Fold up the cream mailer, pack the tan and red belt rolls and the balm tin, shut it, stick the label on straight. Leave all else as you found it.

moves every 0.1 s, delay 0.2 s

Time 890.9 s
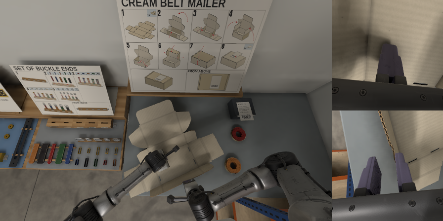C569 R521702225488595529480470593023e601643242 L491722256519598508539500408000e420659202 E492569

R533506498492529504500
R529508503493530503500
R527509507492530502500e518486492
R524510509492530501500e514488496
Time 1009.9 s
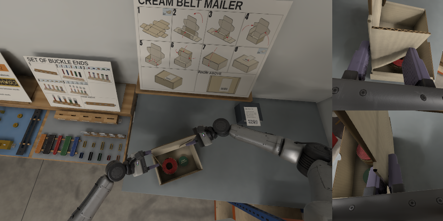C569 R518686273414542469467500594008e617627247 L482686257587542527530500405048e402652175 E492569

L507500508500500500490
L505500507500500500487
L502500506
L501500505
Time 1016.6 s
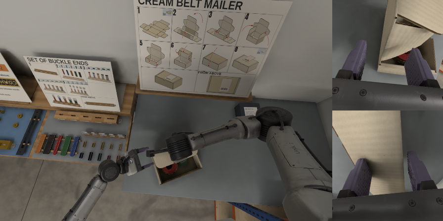C569 R503671264498600506465494594059e584624279 L473683258583546531535500406066e396648173 E492569

R501502501500501500496 L496531543498500504500
R502505497 L518530534498500504500
R503508492 L537527524499500504500
R504511487 L548524516499500504500
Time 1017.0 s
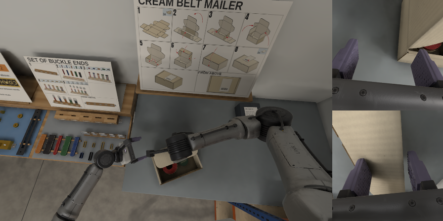C569 R503671264498600506466494594059e584624279 L465693272580552529534500406084e396651185 E492569

R505514485501500501500 L548522514499500503500
R505516485 L539517509
R506516484502500501500 L529512503499500502500
R505517484504500502500 L515506499
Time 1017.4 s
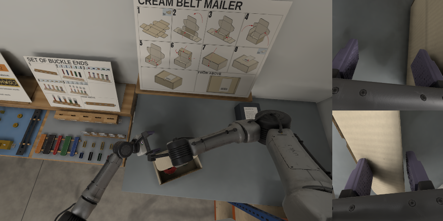C569 R504675259498600506466494594055e584626276 L483703280578556528534500406084e411657196 E492569

R505518486507500503500 L505501500
R505519487510500504500
R504520489512500505500
R504520490514500505500
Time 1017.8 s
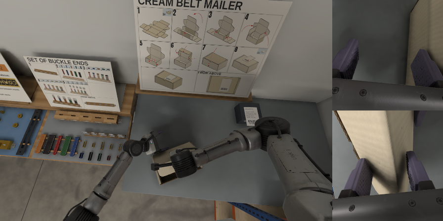C569 R507681252496599511466488593055e587631271 L491706281577558528534500406084e417659199 E492569

R504520492515500506500
R503519493514500505497
R502517494511500504500
R502517495506500502500e500506493
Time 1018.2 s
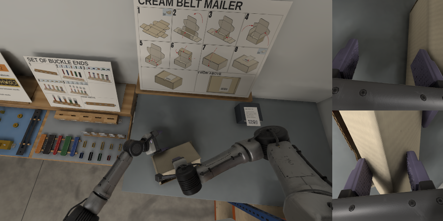C569 R509688247489595529467469589056e589636264 L491706281577558528534500406084e417659199 E492569

R502516496503500501500
R501511498
hold
hold
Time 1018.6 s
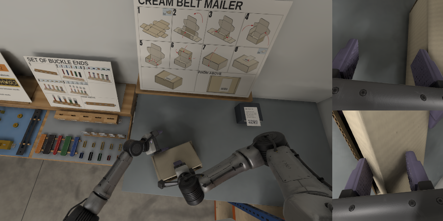C569 R509694245485591539469458585054e589639260 L491706281577558528534500406084e417659199 E492569

hold
hold
hold
R502503495494500498506
R504505489488500496500 L498499499
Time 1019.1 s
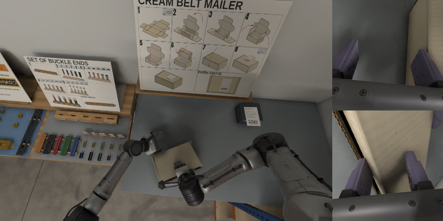C569 R510695244485591539469458585054e589639260 L491706281577558528534500406084e417659199 E492569

R505507487485500495500 L488495499e494498494
R505507488485500494500 L477489498
R503508492486500494500 L471486497
R502509494486500495500 L470486495500499501460
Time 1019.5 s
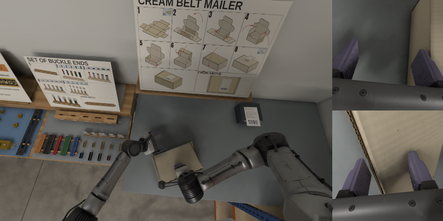C569 R511697240490596524467474591060e590639260 L488705281577558528534500406084e416659198 E492569

R501512496486500495500 L477485480497500508460
R501513497487500495500 L484485462493501517460
R500509498492500497500 L487484453492500522500e487494471
L487484453492499523500e492495472
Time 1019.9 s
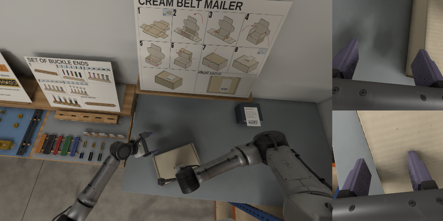C569 R512702238498600505466495594060e589638261 L477698275572564526534500406084e407656193 E492569

L487484453491500522500e494495476
L486483453491500522500
L486483453491500523460
L487484456492500522460
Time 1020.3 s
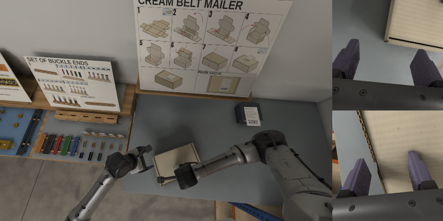C569 R512703238499600500466500594060e588638262 L470690253544588516534500406072e401652179 E492569

L491490472494500514460
L497496489497500505460
L500500499
hold
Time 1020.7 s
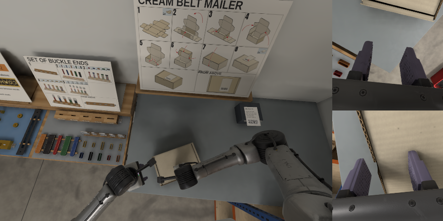C569 R512703238499600500466500594060e588638262 L466686240525596509535500406041e400651176 E492569

hold
hold
hold
hold
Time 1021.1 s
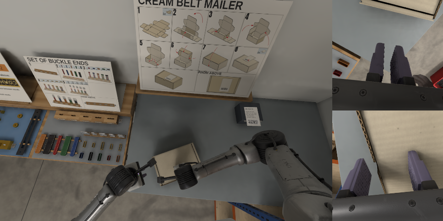C569 R512703238499600500466500594060e588638262 L466686240525596509535500406014e400651176 E492569

hold
hold
R500501500
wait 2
R499483518499501500464
R501468535500502500500e507478522
R515467543505504500500e521472519
R532478537510505501500e535473506
R547492528515505502500e548475491
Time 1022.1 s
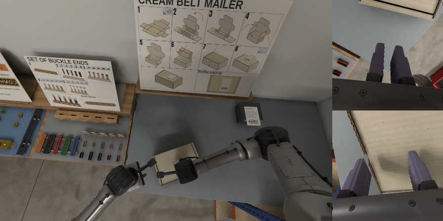C569 R512695247499600501468499595059e592631268 L466686241525596509535500406014e401651176 E492569

R554501524518505503500e553477481
R557504522519505503500
R557504521519505503500
R557504520518505502500
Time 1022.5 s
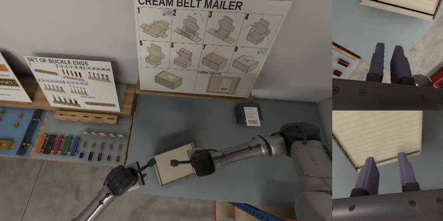C569 R532692259497597523475477594024e613621261 L466686240525596509535500406014e400652176 E492569

R557504520518505502500
R557503521519505503500e534473470
R557503520519505503500e529474472
R557503520519505503500e523477475
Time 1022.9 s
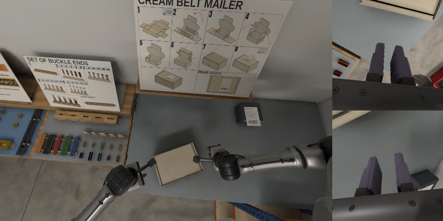C569 R553693266497589545482455588024e626613251 L466686240525596509535500406014e400651176 E492569

R557503520519505503500e519480478
R557503520519505503500
R557502520519505502500
R557502519519505502500
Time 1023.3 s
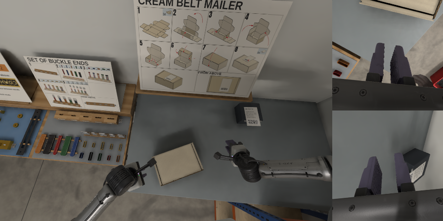C569 R577694274497574568491432573024e637603240 L466686240525596509535500406014e400651176 E492569

R558502519519505503500
R557502519518505503500
R553501517517504502500e499504498
R534501511511503502500e498504502
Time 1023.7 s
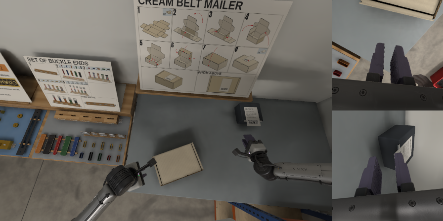C569 R605696283501550587499413550024e640600233 L466686240525596509535500406014e400651176 E492569

hold
hold
hold
R500500500
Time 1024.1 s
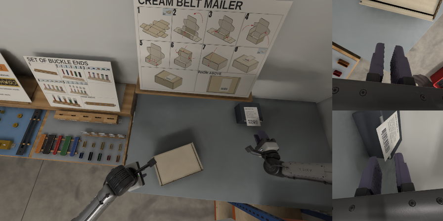C569 R617696287503538592502408538024e640601234 L466686240525596509535500406014e400651176 E492569

hold
R500502506
R501507515501500499500
R501511522
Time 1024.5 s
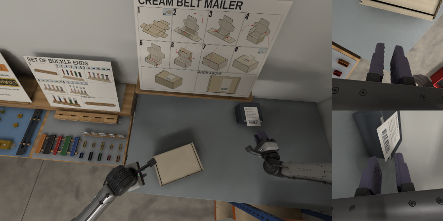C569 R617696287503538592502408538024e640601234 L466686240525596509535500406014e400651176 E492569

R501512524
R501510522
R501508519
R500506516
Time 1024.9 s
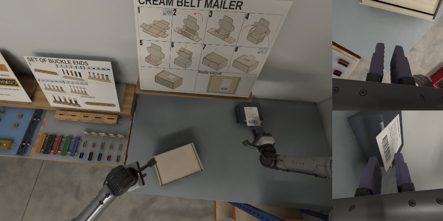C569 R617700296503537593501407537024e637605236 L466686240525597509535500406014e400652176 E492569

R501505514500501499500
R500503510
R500501505500500500500
hold
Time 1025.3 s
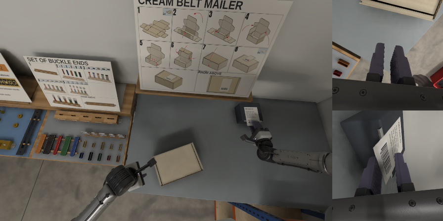C569 R618703303504537593501407537024e634608239 L466686240525596509535500406014e400652176 E492569

hold
R500500500500500500476
hold
hold
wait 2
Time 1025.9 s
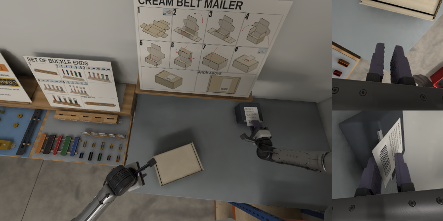C569 R618703303504537593501407537024e634609240 L466686240525596509535500406014e400651176 E492569

hold
hold
hold
hold
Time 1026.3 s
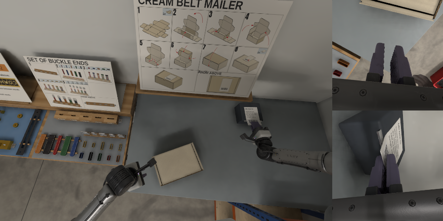C569 R618703303504537593501407537002e634609240 L466686240525596509535500406014e400652176 E492569

hold
hold
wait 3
R500492498
R500481497
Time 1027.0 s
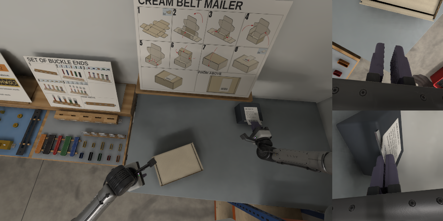C569 R618702304504536593501407536000e634609239 L466686240525596509535500406014e400652176 E492569

R500474495
R500474494
R499471486
R497468474
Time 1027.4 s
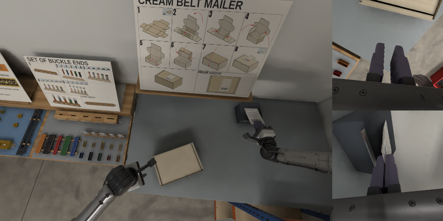C569 R618694302504537593501407537000e637603238 L466686240525596509535500406014e400651176 E492569

R489472463500499500500
R476479460500497500500
R459489465501496500500e501499498
R448498471501495500500
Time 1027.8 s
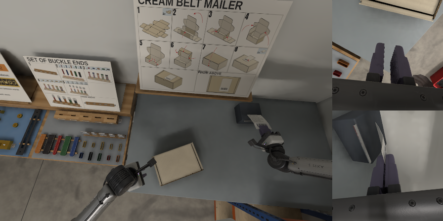C569 R612681289503538593500407538000e644591230 L466686240525596509535500406014e400651176 E492569

R442503476501494500500
R442504475501494500500
R442503475501494501500
R442503476500494501500e484532508
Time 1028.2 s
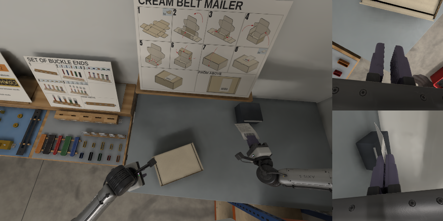C569 R590681277496537593497407537000e641599232 L466686240525597509535500406014e400652176 E492569

R443503477500494500500e481534509
R443503477501494500500e478536507
R443504476501494500500e475538505
R442504476500494500500e472539504
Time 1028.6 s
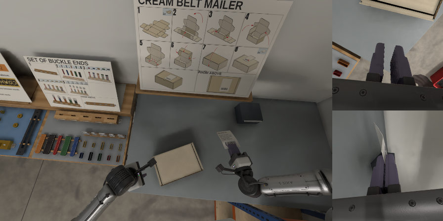C569 R569682269489536592495407536000e635609235 L466686240525597509535500406014e400652176 E492569

R442504476500494500500e469539502
R443503476500494500500e466538500
R443503476501494501500e464537499
R443503476501494501500e461536497
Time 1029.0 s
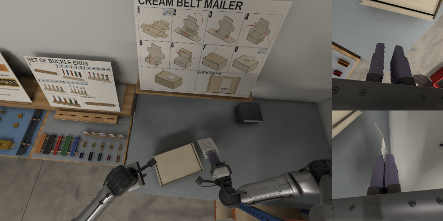C569 R544684259481536591492407535000e624626237 L466686240525597509535500406014e400652176 E492569

R443503476500494500500e459534496
R447503478500494500500e460530495
R466502486e474518496
hold
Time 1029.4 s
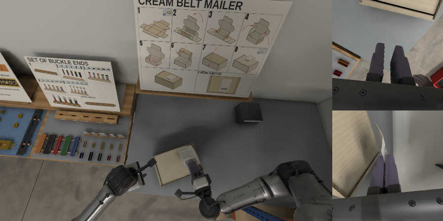C569 R520685249473535590489406534000e607641236 L466686240525597509535500406014e401651176 E492569

R501500500
hold
hold
hold
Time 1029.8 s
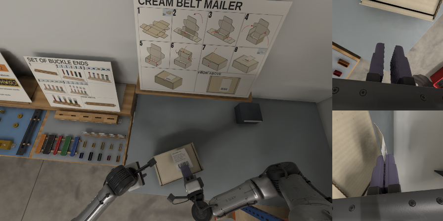C569 R515686247471535589489406533000e600646234 L466686240525596509535500406014e400651176 E492569

R500506500
R500511499499500500500
R500513496
R501513495
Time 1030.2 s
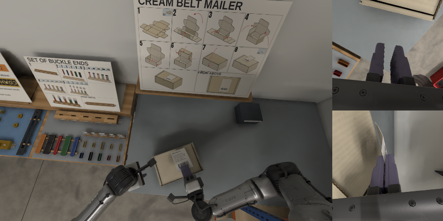C569 R514687247471535589489406533000e600646234 L466686240525596509535500406014e400651176 E492569

R502513494
R502513494
R501513495
R501513496
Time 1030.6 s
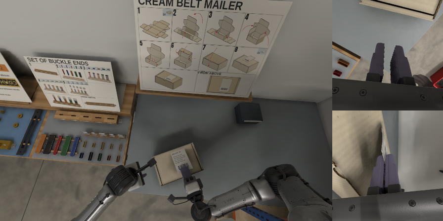C569 R515693245471536589489407534000e599647232 L466686240525596509535500406014e400652176 E492569

R501513497e496503500
R501513497500500500513
R501508499
hold
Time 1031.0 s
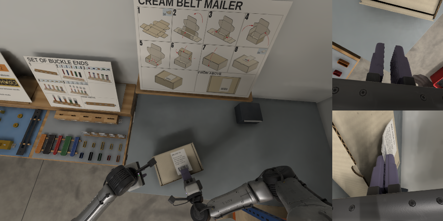C569 R515698243471535589489406534000e598649231 L466686240525596509535500406014e400651176 E492569

hold
hold
R500501499
hold
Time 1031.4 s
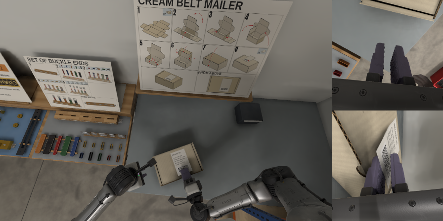C569 R516699243471535589489406533013e597649231 L466686240525596509535500406014e400652176 E492569

hold
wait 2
R504500487
R509496476500500500540
R516485471499499500540
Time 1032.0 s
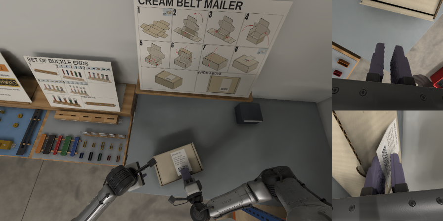C569 R516699243471535589489406533013e597649230 L466686240525596509535500406014e400652176 E492569

R522473479500500500540e522489495 L504501500500500501500
R533469492500500500540e532479502 L522504507499501504500
R544469502500500500540e541470505 L542508512498501507500
R553470507500500500540e546462506 L555510515498501508500
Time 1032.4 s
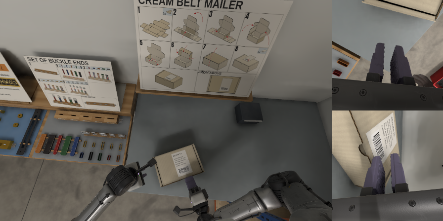C570 R521693233471536589489407534014e603647227 L466686240524597509535500406014e401652176 E492569

R549473508501500500540 L555510515498501508500
R529483505501500500532 L552510514498501509500
L551510514498501509500
L551510514498501508500
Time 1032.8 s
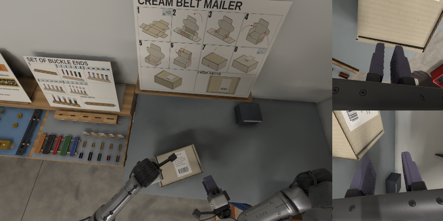C569 R542680235471536589489407534052e622630228 L489691246512599505533501406014e427661191 E492569

L548511514498501507500
L534517510499501505500
L517523505499500503512
R499500499 L504522501500500501500
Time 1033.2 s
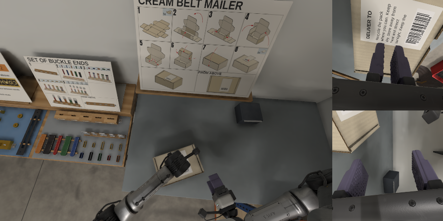C569 R543680235471535589489406534071e623630228 L508695251502600503531502405014e444661200 E492569

L500516500500500500525
hold
hold
L499503500
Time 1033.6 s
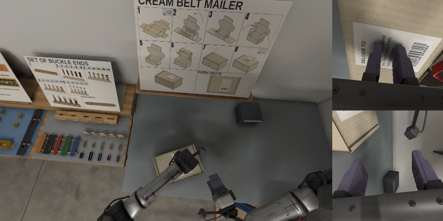C569 R543680235471535589489406534071e623630228 L512703253499600502531503405025e448661202 E492569

L499503500500500500512
hold
hold
hold
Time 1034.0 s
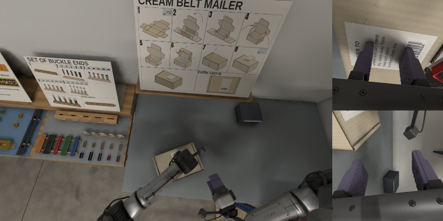C569 R543680235471535589489406534071e623630228 L513703253499600503531503405047e448661202 E492569

L498503500499500500513
hold
hold
hold
